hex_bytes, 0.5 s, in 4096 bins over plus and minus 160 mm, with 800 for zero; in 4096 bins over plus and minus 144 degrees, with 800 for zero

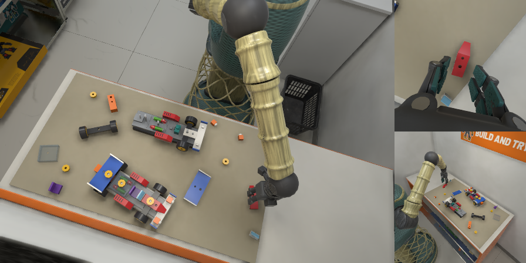R 340 1001 188, -1 100 0, 100 1 1, 50. Base. Camera 1083, 10 91 41, 99 -11 0

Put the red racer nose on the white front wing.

7F9806A437F97FE8078CD800800800
